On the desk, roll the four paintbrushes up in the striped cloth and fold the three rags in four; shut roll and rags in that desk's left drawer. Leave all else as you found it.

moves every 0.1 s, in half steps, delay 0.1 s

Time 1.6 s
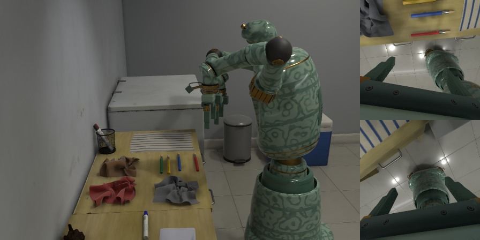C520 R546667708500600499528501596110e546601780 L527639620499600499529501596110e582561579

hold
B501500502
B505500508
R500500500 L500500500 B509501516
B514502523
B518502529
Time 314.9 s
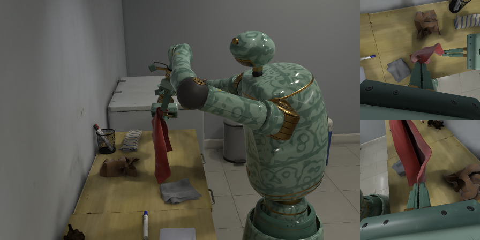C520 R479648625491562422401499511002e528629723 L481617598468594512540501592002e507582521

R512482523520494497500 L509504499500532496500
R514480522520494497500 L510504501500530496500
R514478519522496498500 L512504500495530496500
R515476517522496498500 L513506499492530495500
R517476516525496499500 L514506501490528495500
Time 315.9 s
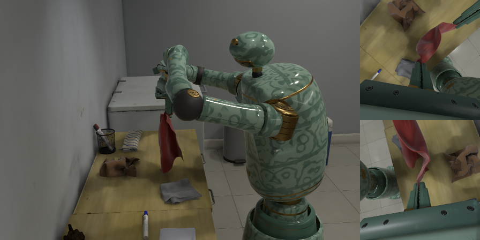C520 R486637636497589454400499504002e521612721 L487620598486598515583503556002e504590522

R518474515525496499500 L515506502492528495500e494512513
R517474516525498499500 L516506499492530495500
R517476516523498500500 L516506499491530496500
R518474515523496500500 L515506502490528495500
R518474515525496499500 L515506502490528495500
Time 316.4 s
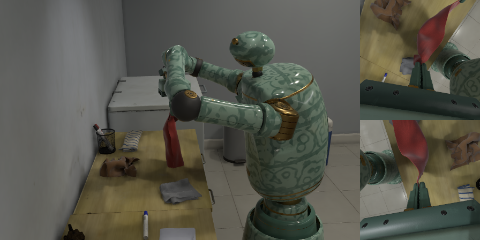C520 R491630641499597476400499501002e518600717 L491622599494599509595503531002e503591526

R518474515525496499500 L514506501491528496500
R518474515523496500500 L515506502491528496500
R516476514522496498500 L515504502492526495500
R510486508513498499500 L510502501496516498500
R504494502 L504500500497506499500
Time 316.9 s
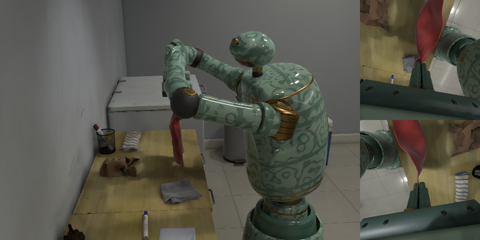C520 R495623645500600498400500497002e518588712 L495624600500600501600500506002e502591530

hold
hold
hold
hold
hold
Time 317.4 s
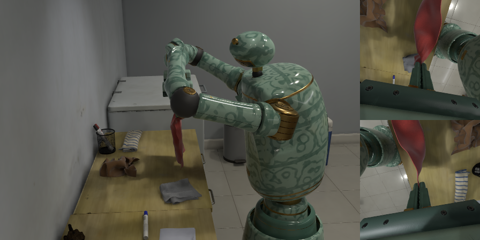C520 R496623645500600500400500497002e518587712 L495624600500600499600500503002e502590531

L502500499
R503500501 L502502496
R504502502 L504502495
R505502504 L505502497e503494493
R505502504 L505502497e503492493
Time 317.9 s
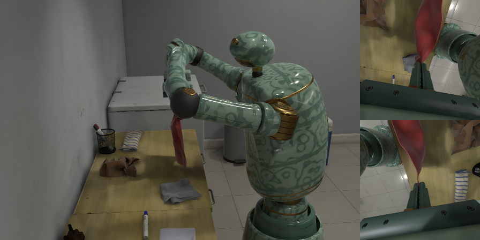C520 R496623645500600500400500497002e518587712 L496624599500600500600500503002e502590530

R505502504 Le501498494
R504502502 L503502498
R504502502 L505502497
R505502504 L504502495
R505500504 L504502495
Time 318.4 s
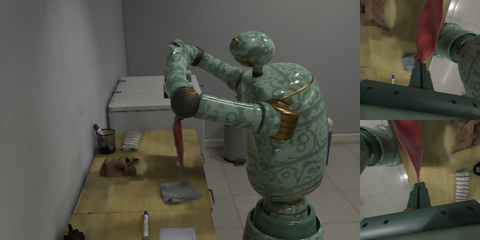C520 R497624646500600500400500497002e519588713 L497625598500600499600500503002e502590529

R504500502 L505502497
R504502502 L505502497
R505502504
R505502504 L505500497
R504502502 L505502497
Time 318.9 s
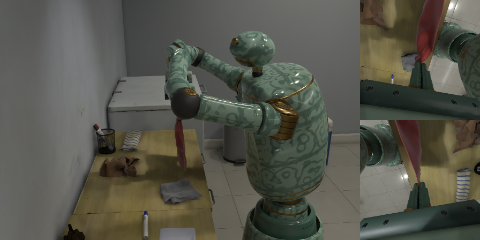C520 R497625647500600500400500497002e519588714 L497626597500600500600500503002e503590528

R504502502 L504502495
R505502504 L504502495
hold
R504500502 L502502496
R505502504 L504502495
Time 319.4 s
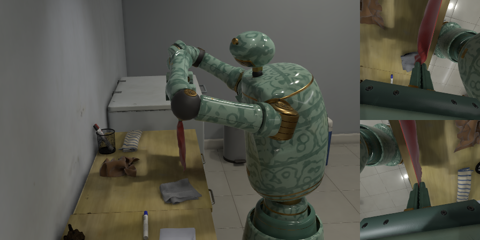C520 R498625648500600500400500497002e520589715 L498627597500600500600500503002e503591527

R502498499 L502498499
R499496498
hold
R501500502
hold
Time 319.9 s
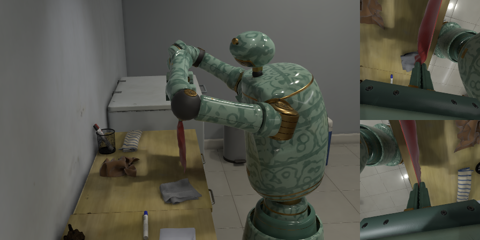C520 R498625648500600500400500497002e520589715 L498627596500600500600500503002e503591527

hold
hold
hold
hold
hold
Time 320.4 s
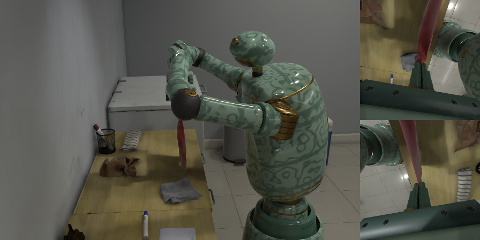C520 R498626648500600500400500497002e520589715 L498627596500600500600500503002e503591527

hold
hold
hold
hold
hold
